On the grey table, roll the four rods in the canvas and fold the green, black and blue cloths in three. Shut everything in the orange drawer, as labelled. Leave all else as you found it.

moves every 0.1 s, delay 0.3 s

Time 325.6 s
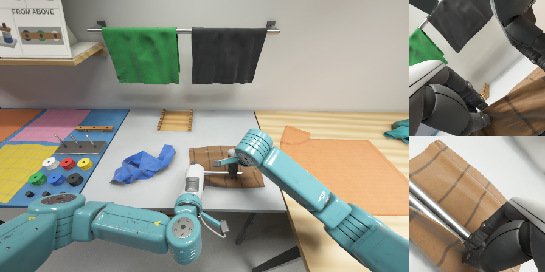C545 R525622324500597477501523597000t515538625i523549625m504549625e582595271 L495614318501581558499558419000t514459624i521446625m504446624e421591277 E500545

R500494498e504497502 Li499511496
R500494497502500500500 L500499501m500503499
R500493497i497488495 Lt503485494
R499494497502500500500 L500499502
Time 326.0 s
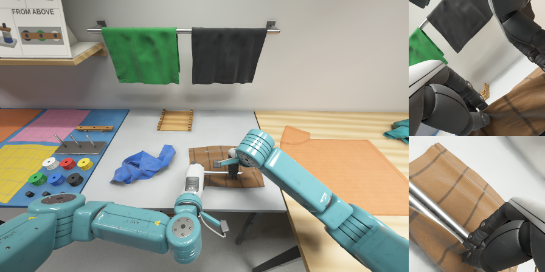C545 R525621323499598479501521598000t515539625i523550626m504549625e582595271 L495613318501581558499558419000t514459624i521446626m504446624e421591277 E500545

R500494498
R500494498502500499500 L500500503
R500493499503499500500 L500500503
R499493499504499500500 L500500504
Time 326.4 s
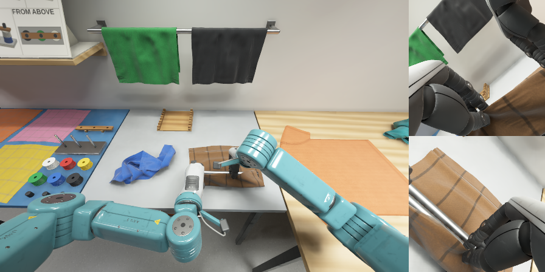C545 R525618322499598482501518598000t515539625i522550626m504549625e583594271 L495613319501581558499558419000t514459624i521446626m504447624e421590278 E500545

R500493500505500500500 L501500504e502497504
R500495500504501500500 L500500503
hold
R500500500
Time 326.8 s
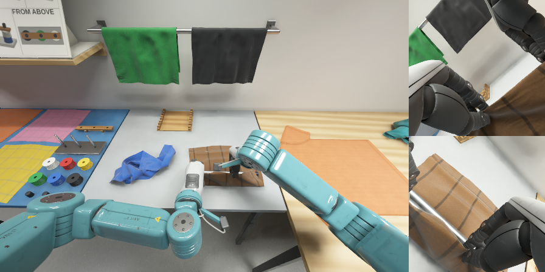C545 R525615322500599487501513599000t515539625i522550626m504549625e584594272 L495613320501581558499558419000t514459624i521446626m504447624e421590278 E500545

hold
hold
hold
hold
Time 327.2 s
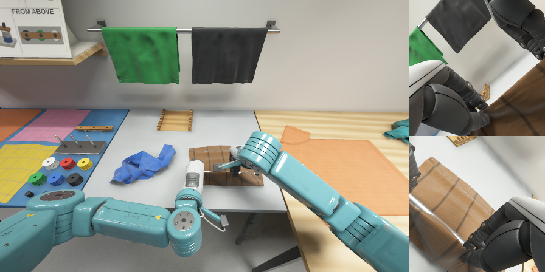C545 R525614322500599490502510599000t515539625i522550626m504549625e584594271 L495613321501581558499558419000t514459624i521446626m504447624e421589279 E500545

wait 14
R500497499502500500500 L500497500502499501500
R500494498504499500500 L500495499
R500494497505499500500 L501494498502500500500
R500494497505500500500 L500494498503500500500
R500493498504500500500 L500494499503500500500
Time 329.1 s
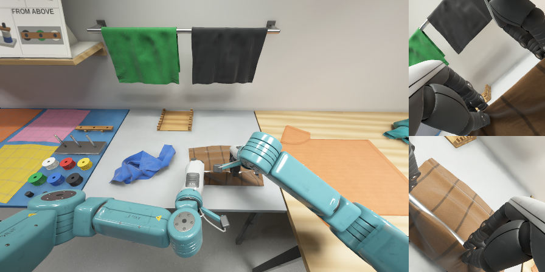C545 R525613322500600492501508600000t515539625i522550626m504549625e585594271 L495612321500580560499560420000t514459624i521446626m504447624e421589279 E500545

R500493498504500500500 L500494499502500500500
R500493498505500500500 L500494499502500500500
R500494497504500500500 L500495498503500500500
R500496498 L500497499
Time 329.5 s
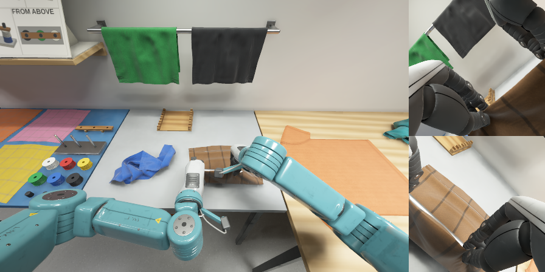C545 R525610321500600498501502600000t515539625i522550626m504549625e586594270 L495609320500578562499562422000t514459624i521446626m504447624e422589279 E500545

R500499499501500500500
hold
R500500500
hold
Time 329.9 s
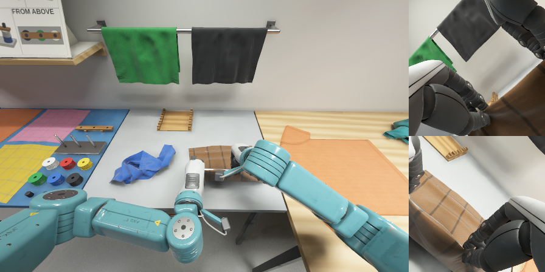C545 R525608320500600503501497600000t515539625i522550626m504549625e586594270 L495608320500576565499565424000t514459624i521446626m504447624e422589279 E500545

hold
R500500504499500500500 L500500503499500500500
R500500507498501500500 L500500506498500500500
R500501508 L500501508498500500500
R500501507499500500500 L500501508498500500500
R500501507498500500500 L500501507498500500500
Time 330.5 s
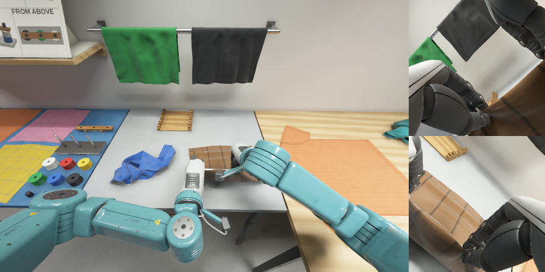C545 R525608321500600503501497600000t515539625i522550626m504549625e586594270 L495608320500577564499564423000t514459624i521446626m504447624e422589279 E500545

R500501508498500500500 L500501507498501500500e498495503
R500502508 L500502507498501500500e498495504
R500502507499500500500 L500503507497500500500e499497503
R500503507498500500500 L500503507e500498501
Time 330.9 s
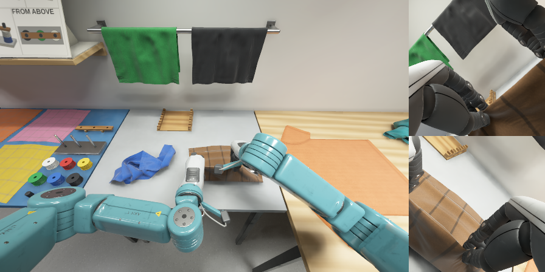C545 R526609324500600500501500600000t515539625i522550626m504549625e585593272 L495608323500579562499562421000t514459624i521446626m504447624e422588280 E500545

R500504507498500500500 L500503507498500500500
R500505506 L500504506497500500500
R500505505499500500500 L500505506497500500500
R500505505 L500505505498500500500
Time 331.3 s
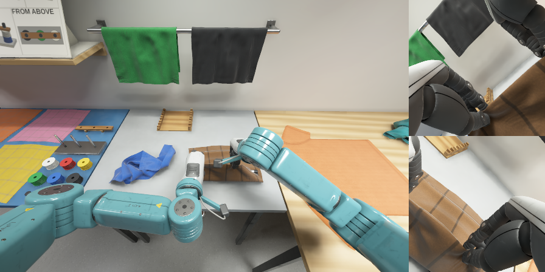C545 R526610327500600498501502600000t515539625i522550626m504549625e584592273 L495609326500581559499559419000t514459624i521446626m504447624e421587281 E500545

R500505505499500500500 L500505504498500500500
R500506504 L500506504497500500500
R500506503 L500506504497500500500
R500507502 L500506503
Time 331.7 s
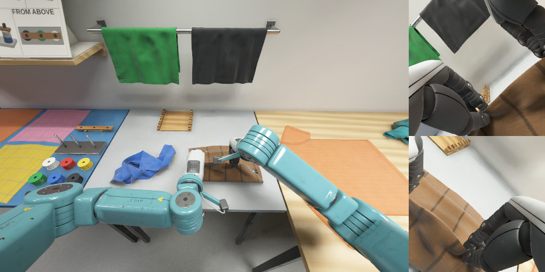C545 R526612329500600496501504600000t515539625i522550626m504549625e584592273 L495612329500583556499556417000t514459624i521446626m504447624e421586281 E500545

R500507502 L500507501
R500507501 L500508500
R501507499 L500507499
R500507498 L500506498
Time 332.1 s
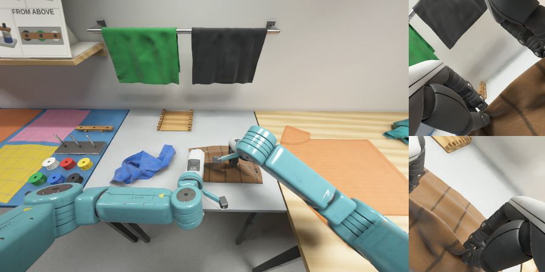C545 R526615331500600495501505600000t515539625i522550626m504549625e584592273 L495614330500585553499553415000t514459624i521446626m504447624e421587281 E500545

R500506497501500500500 L500506497501500500500
R500506496502500500500 L500507496
R500506495503500500500 L500506495502500500500
R500506494503500500500 L500506495
